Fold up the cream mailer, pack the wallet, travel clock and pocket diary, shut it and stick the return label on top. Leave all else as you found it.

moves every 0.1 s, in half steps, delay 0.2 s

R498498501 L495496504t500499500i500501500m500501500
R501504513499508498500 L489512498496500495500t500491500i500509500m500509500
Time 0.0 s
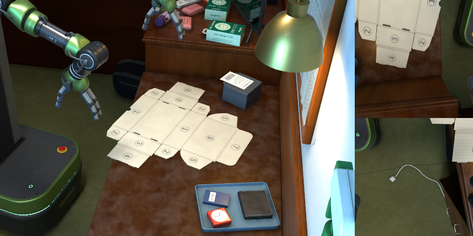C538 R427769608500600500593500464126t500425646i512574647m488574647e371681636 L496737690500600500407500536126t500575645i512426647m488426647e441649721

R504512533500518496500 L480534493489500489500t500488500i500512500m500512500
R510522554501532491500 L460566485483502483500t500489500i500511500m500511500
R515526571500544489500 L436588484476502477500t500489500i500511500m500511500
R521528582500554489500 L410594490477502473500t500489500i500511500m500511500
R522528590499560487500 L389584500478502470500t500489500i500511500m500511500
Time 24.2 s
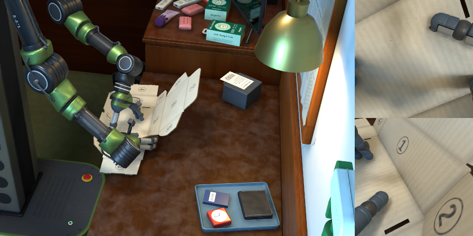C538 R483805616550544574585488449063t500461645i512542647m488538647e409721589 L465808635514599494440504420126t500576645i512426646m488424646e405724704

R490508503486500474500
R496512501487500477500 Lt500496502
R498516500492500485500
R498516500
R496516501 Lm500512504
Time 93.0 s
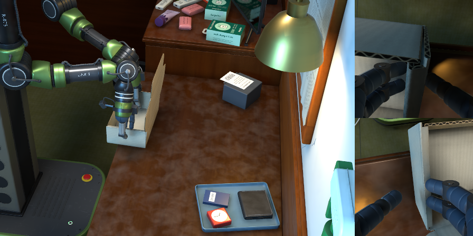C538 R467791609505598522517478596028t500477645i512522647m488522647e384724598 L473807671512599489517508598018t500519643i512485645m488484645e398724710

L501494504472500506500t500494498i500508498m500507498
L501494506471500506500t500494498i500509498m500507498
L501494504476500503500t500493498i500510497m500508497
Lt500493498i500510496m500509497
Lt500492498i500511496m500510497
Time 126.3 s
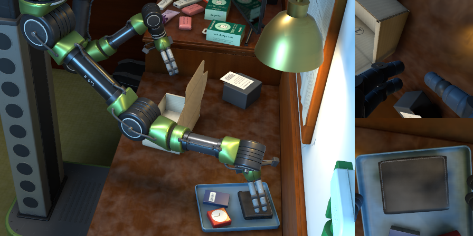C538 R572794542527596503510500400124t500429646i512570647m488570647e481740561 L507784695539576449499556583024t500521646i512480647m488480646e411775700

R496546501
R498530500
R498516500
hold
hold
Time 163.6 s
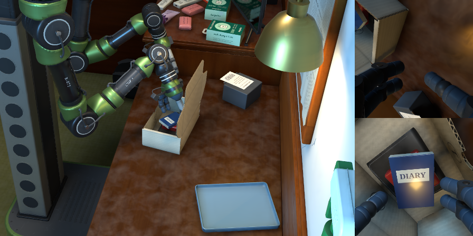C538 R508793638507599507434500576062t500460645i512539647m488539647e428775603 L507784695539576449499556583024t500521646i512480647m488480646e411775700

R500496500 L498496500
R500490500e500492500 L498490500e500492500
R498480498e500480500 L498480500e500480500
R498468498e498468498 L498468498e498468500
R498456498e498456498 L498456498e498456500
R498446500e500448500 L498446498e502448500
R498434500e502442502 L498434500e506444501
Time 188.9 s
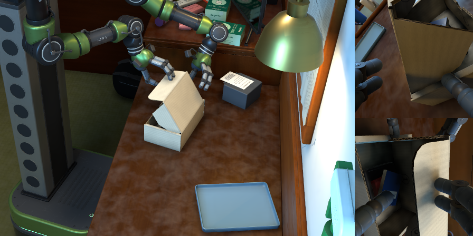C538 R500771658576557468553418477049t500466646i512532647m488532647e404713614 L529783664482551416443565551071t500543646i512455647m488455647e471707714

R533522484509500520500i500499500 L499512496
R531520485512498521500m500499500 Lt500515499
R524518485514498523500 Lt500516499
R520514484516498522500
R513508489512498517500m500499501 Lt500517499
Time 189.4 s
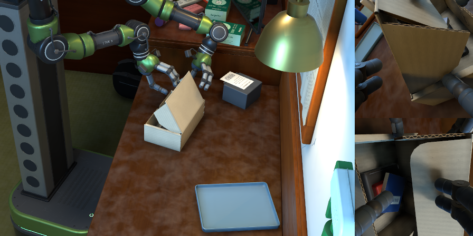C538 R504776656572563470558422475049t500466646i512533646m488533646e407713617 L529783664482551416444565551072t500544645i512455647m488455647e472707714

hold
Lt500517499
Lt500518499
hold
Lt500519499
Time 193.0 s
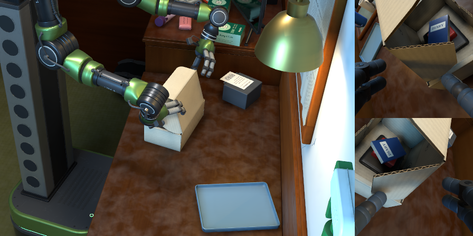C538 R505772605548557566574433504066t500458646i512541646m488541647e415712608 L532771669485557419455569557066t500542646i512459647m488459647e464709715

hold
R496498501
R497498503
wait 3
R499496504507504508500 L495498498503494509500
R501496510512506515500 L493498492505490520500
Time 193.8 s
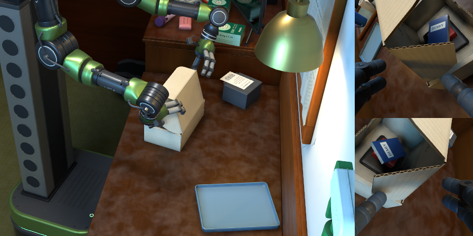C538 R505772606548557566574433504066t500458646i512541646m488541647e415712608 L532771669485557419455569557066t500542646i512459647m488459647e464709715

R505496520 L486500484
R506496528504500505500 L481500475503496509500
R504498537496492495500 L475498471501504496500
R503496539492488488500 L472496469498510488500
R503494539490484482500 L476494473496514482500
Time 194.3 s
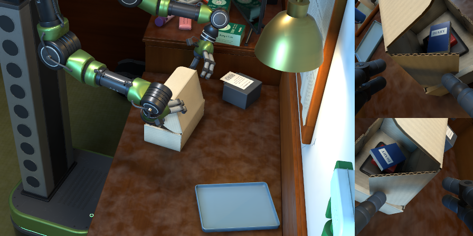C538 R506771608546557568578437499067t500458646i512541646m488541647e417712607 L530771667484557420447564556066t500542646i512459647m488459647e465709714

R504494535487484481500 L476494474495516480500
R500498530485482480500 L478498480496516478500
R495502527483482481500 L476502485498518475500
R489506523483482481500 L476506492500518475500
R483510519483484483500 L473510497500516475500
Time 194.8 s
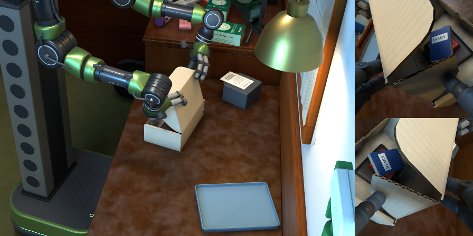C538 R506771615545558568570430513067t500457646i512541646m488541647e414712610 L526771661483558420461570559066t500543646i512459647m488459647e459711714

R478516516483488481500 L473516503497512473500
R476518517483490476500t500501499 L470518506494508470500
R474520516482492472500 L471520508493508467500t500499499
R474520516481492471500t500502500 L469520509492508465500
R476520515479494471500 L471522508494506466500
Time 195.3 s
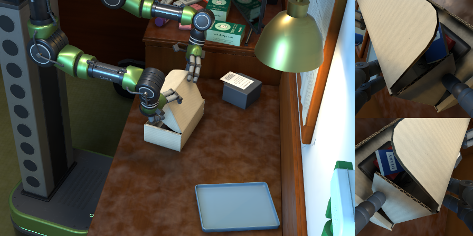C538 R503773619547559565558423528067t500457645i512541646m488541647e407713613 L521774661487560421480577561066t500543646i512459647m488459647e451712715

R476520515479494471500 L473522507495506468500
R479520514481496475500 L477520506496504470500t500498500
R482518510484496478500i500499500 L480518505495504474500t500498501
R486514509488496483500 L484514503497504480500i500501500
R491510503492498488500t500503500 L491510503498502484500
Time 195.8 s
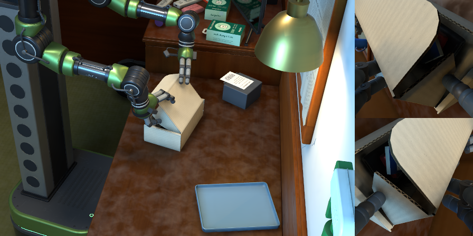C538 R499778621555558560542419541068t500457645i512542646m488541647e395712616 L516778663496559419500581559067t500543645i512458647m488459647e438713719

R490506495491496493500 L498506511500502487500
R490500482492496494500i500498501 L505502520501504491500
R490498482 L505500520i500502500
L503498514t500498500
Ri500496500 L500498506i500504500
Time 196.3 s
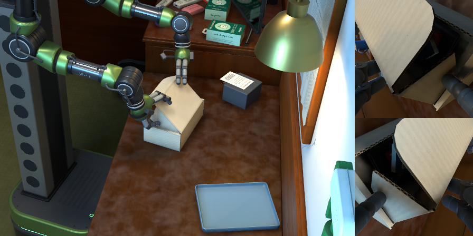C538 R497779620558558558535419547067t500458645i512543647m488541647e390712617 L516779665500558419509581558067t500542646i512457647m488459647e433712720

Rt500499500 Lt500499500
Lt500501500i500504500
Ri500496499
R497498497t500504500i500499499m500496500 Li500504500
R497490480t500505500i500501499m500495500
R497480461498502501500t500505500i500501500m500495500 Li500504500
R491468461499510503500t500505500m500495500
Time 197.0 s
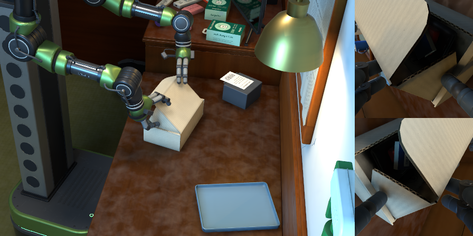C538 R496779619558558557534419548063t500460645i512542647m488540647e389712618 L516779666500559419510581558066t500542646i512458647m488459647e433712720

R479458476499520509500t500504500m500495500
R464440506499534515500i500497500m500498500 Li500504499
R456422532499548522500t500508498i500491499m500495499
R459414557499556526500t500501500i500493500m500498500
R470418572499562528500i500495500m500499500
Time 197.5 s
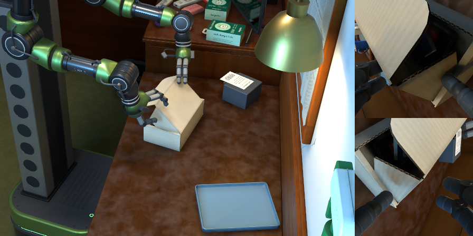C538 R493772615561562550544422544054t500466645i512541647m488534647e387711619 L516779666500559419510581558066t500542646i512459647m488459647e433712720

R485434579501564527500i500499500
R499452583501566527500i500496500
R510472583502566525500i500497500 Li500503500
R517490583500566525500
R520504580501566527500
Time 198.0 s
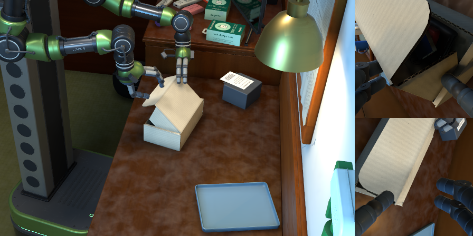C538 R489758628564574523571432520048t500467645i512534646m488532646e380710613 L516779666500559419510581558065t500542646i512460646m488459647e433712720

R522510579501566527500
R519514578499564528500
R518514576497560529500 Li500503501
R514514565499552526500
R515518550498542520500
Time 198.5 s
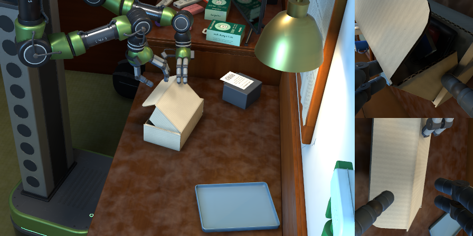C538 R493760643554584496583446485048t500467645i512533646m488532646e396712611 L516779666500559419510581558065t500542646i512460646m488459647e433712720

R516536526498528513500 Li500502500
R519552506
R521556493
R519550489501502502500
R519540489
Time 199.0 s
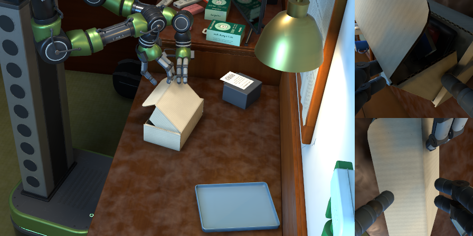C538 R497766650541590483583455466048t500467645i512533646m488532646e410712617 L516779666500558419510581558065t500542646i512459647m488459647e433712720

R518532491
R513522493 Li500502499
hold
hold
Li500501500
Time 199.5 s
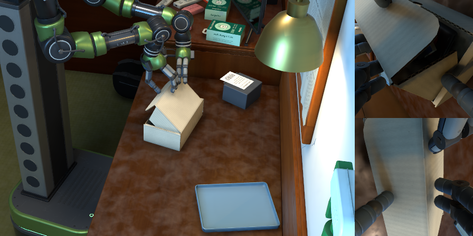C538 R500774648540590483583456466048t500467645i512533646m488532646e413712618 L516779666500559419510581558065t500542646i512460647m488459647e433712720

Rt500499500
hold
L500498500i500501500
R497500503 L504498501499496509500
R496502506500502500500 L511498502500492517500
L518498502499490526500i500499500
R497502503 L522498503500488530500
R498502501 L522500501499488532500
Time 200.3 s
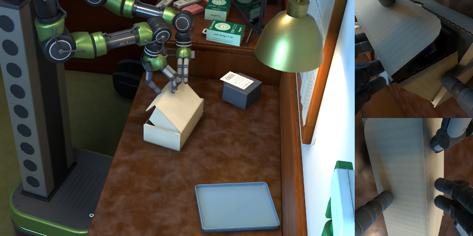C538 R500774649541590483583456466048t500467645i512533646m488532646e413712618 L516779666499558419508581558065t500542646i512460646m488459647e434713720

Rt500500501 L522500501499488534500
R500502500 L519502500498488537500
R500502500 L519504500498486537500
R500504500 L521506499498486537500
L521508499500486536500
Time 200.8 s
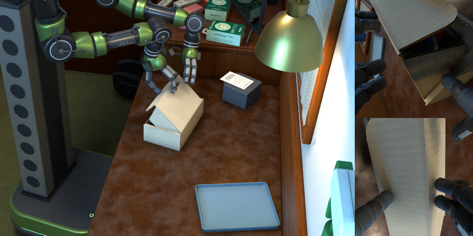C538 R500774649540590483583456465048t500467646i512533646m488532646e413712618 L521780666493557418484581557065t500542646i512459646m488459647e445713717

R501502497 L518508498499488534500
R501502497 L516510498499488534500
R503502497 L514512497499488532500
R503504497t500500499 L512514498500490530500
R505506496 L509516497500492523500
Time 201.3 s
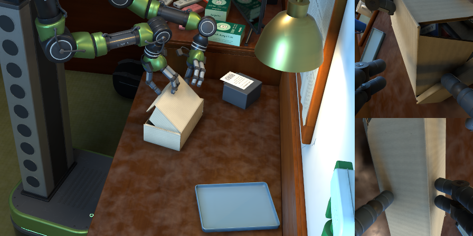C538 R501775649540590483583456465048t500467646i512533646m488532646e413712618 L525781666487553416460574553066t500542646i512459646m488459647e458711716

R507510495 L506516498500494519500
R509514495 L501514497
R511518494 Lt500503500
R511522494 Lt500505500
R511526494
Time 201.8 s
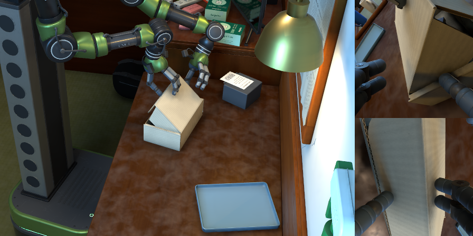C538 R502776649540590483583456465048t500467645i512533646m488532646e415712619 L526784666483550415445566551062t500539645i512459646m488459647e468708715

R505526496 Lt500508501
R499526498t500499501
R496524501 Lt500509501
R494524502 Lt500510501
R492524503501500504500i500499500 Lt500511501
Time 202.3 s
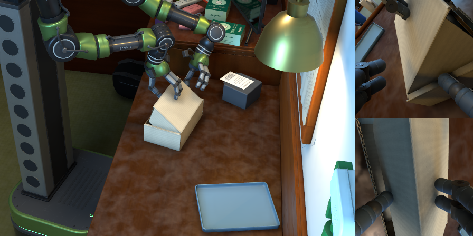C538 R503781648540590483583456465049t500466645i512533646m488532646e416712619 L526784666483550415444565551062t500538645i512459646m488459647e469708714

R492522503505500509500t500502500 L499506498t500511501
R489518504507500513500t500504499i500498500m500498500 L502500499t500512501
R483514506507500513500t500508499i500496500m500496500 L503494503
R474510509504500511500 L505484507t500512500
R465510514t500505499m500495500 L506474511t500511500
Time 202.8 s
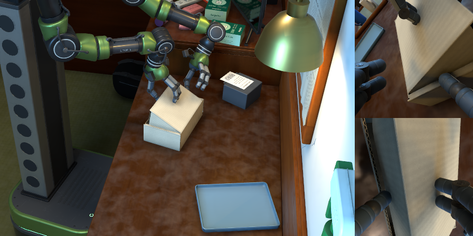C538 R502784648538591484584459464051t500465646i512533646m488533646e417712619 L527783666483550415444565551063t500539645i512459646m488459647e469708714

R457518517 L504460511t500506499
R457526517 L501452510t500496500
R466534512t500502499m500495499 L498460507t500492500
R477536506t500501499i500496499m500496499
R486536503t500498500i500497499 Lt500496500
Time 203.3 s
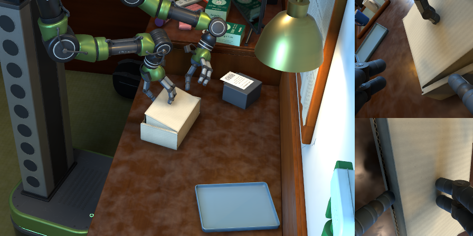C538 R497787651534593486586463463048t500469645i512534647m488534647e415712619 L528778668483551415444566550073t500550646i512459646m488459647e466709715

R492530501t500499501i500496500 Lt500498500
R494520500t500499501i500497500m500497500
R496510499t500498501i500499500m500499500
L497498499
hold
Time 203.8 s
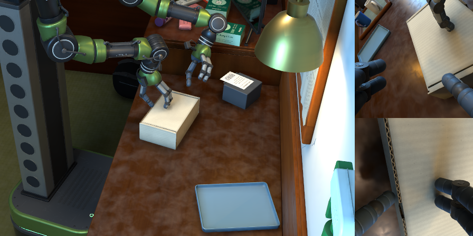C538 R494793652533593486586464463046t500469645i512533647m488532646e415712619 L528776668483550415445566550066t500543646i512459646m488459647e465709715

Rt500499500i500498500m500499501
Ri500497500
hold
Ri500497500
R497500499 L498500501500498500500t500496500i500504500m500504500
R496480501i500497500 L501502504501490497500t500488500i500512500m500512500
R496458501 L503504509504480492500t500488500i500512500m500512500
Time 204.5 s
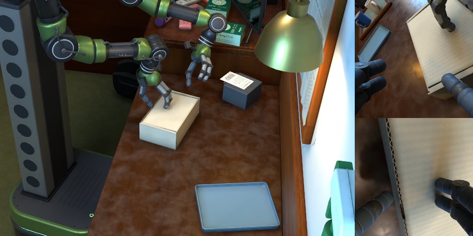C538 R494793652534593486586464463049t500467646i512533647m488532647e415712619 L528776668483550415445566550066t500542646i512459646m488459647e466709715

R499438496501498497500i500499500m500499500 L506508517508470487500t500488500i500512500m500512500
R500434483501496491500i500501500 L506512523509460484500t500497499i500501500m500502500
R508444457500492483500m500500499 L507514527512454481500t500492498i500505499m500506499
R516458431500490475500 L507516527512452479500t500498500i500502500m500501500
R526466404499486468500i500501500 L506514528514452478500t500493499i500505499m500505499
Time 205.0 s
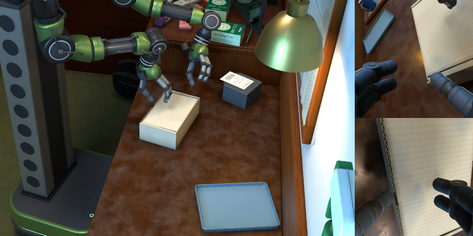C538 R494785651535593487585462464047t500467646i512531647m488532647e412712618 L530777671501554416441568543040t500529645i512472646m488472647e459711717

R530468386499484462500 L506514528514452478500t500499501i500502501m500502501
R532468374498482458500 L507514532514452478500t500497500i500502500m500503500
R532468374498482458500 L507514533514452478500t500492498i500507499m500507499
R526472393498484463500 L508512535514452478500t500501500i500502500m500501500
R521478421498488469500 L509512539513454476500t500503501
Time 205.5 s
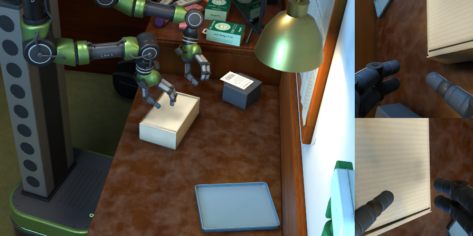C538 R500778634554584491579446471048t500467646i512532647m488532646e400713613 L532780676531559426439573532031t500523645i512475646m488476647e442713718

R511486452 L513514542513454476500i500498501
L515516548512454475500
L518516551512454473500
L521518554512454473500
R500498500499500498500 L524522557511456471500
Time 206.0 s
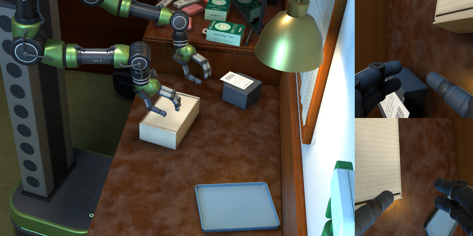C538 R504774619569572496570432478048t500467646i512532647m488532646e392712613 L536784685564557448443580519029t500524646i512477647m488478647e430712719

L529526560509456471500
R498500501 L535532564508456470500
L538536567506458468500
L535534558505464473500
L526528544503472478500
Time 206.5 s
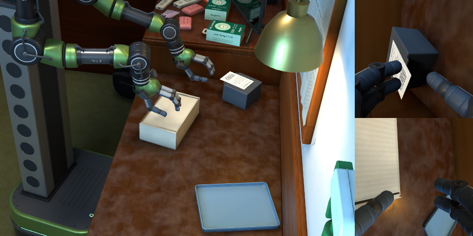C538 R504774619570572495569431478048t500467646i512532647m488532646e392712613 L543789697586545475456589509030t500524646i512477647m488478647e425711720

L516516526
hold
hold
hold
hold
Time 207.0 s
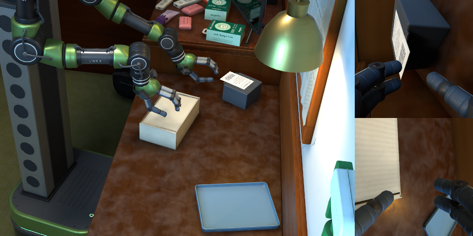C538 R504774619570572495569431478048t500467646i512532647m488532646e392712613 L547793705593535488465594505030t500524646i512477647m488478647e428712720

hold
hold
hold
L496498501
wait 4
L520498497499498498500t500495500i500505500m500505500
L541498496
L556498495t500495500i500505500m500505500
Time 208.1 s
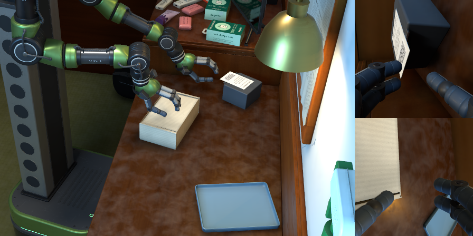C538 R504774619570572495569431478048t500467646i512532647m488532646e392712613 L547793705593535489465594505029t500524646i512477647m488478647e428712720

L556500497500498500500t500495500i500505500m500505500
L550498497t500495500i500505500m500505500
L542498498t500495500i500505500m500505500
L527498499t500495500i500505500m500505500
Lt500495500i500505500m500505500
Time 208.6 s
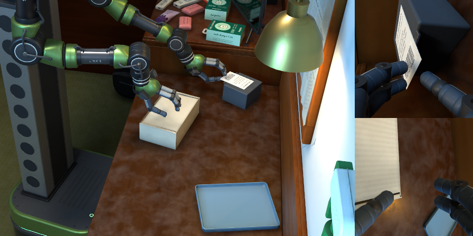C538 R504774619570572495569431478048t500467646i512532647m488532646e392712613 L557793704593534490466594504013t500516646i512485647m488485647e437713719

Lt500495500i500506500m500505500
Lt500495500i500506500m500505500
Lt500495500i500506500m500505500
Lt500497499i500502499m500502499
Lt500494496i500505497m500504497
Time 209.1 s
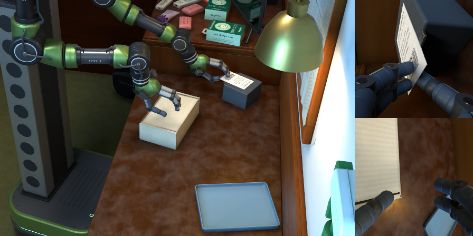C538 R504774619570572495569431478048t500467646i512532647m488532646e392712613 L560793704593534490466594504000t500509646i512492647m488492647e440713718

Lt500490494i500507495m500507496
Li500508496
Lm500508497
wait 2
L493476505
L490450508
